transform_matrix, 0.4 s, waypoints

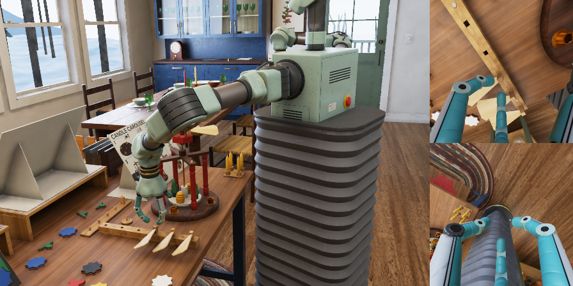R 389 -349 356, 0 0 -100, -90 -43 0, 44, tips 0 -30 146, 26 15 147, -26 15 147. L 280 513 85, 2 -4 -100, 40 -92 5, 91, tips 0 116 124, 20 -11 146, -20 -11 147. Base. Camera -618 1187 672, 65 -70 -30, -74 -67 -3
right matrix: 0.429 -0.903 -0.003 0.389 -0.903 -0.429 0.000 -0.349 -0.002 0.002 -1.000 0.356; gripper: 0.044; thumb: 0.000 -0.030 0.146; index: 0.026 0.015 0.147; middle: -0.026 0.015 0.147
left matrix: 0.917 0.398 0.023 0.280 0.399 -0.916 -0.039 0.513 0.006 0.045 -0.999 0.085; gripper: 0.091; thumb: 0.000 0.116 0.124; index: 0.020 -0.011 0.146; middle: -0.020 -0.011 0.147
base: 0.000 0.000 0.000

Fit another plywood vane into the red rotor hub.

right matrix: 0.429 -0.903 -0.002 0.388 -0.903 -0.429 -0.001 -0.350 0.000 0.002 -1.000 0.356; index: 0.026 0.015 0.146
left matrix: 0.916 0.399 0.025 0.279 0.400 -0.916 -0.038 0.512 0.008 0.045 -0.999 0.079; gripper: 0.092; thumb: 0.000 0.118 0.121; index: 0.020 -0.011 0.147
base: 0.000 -0.001 -0.001
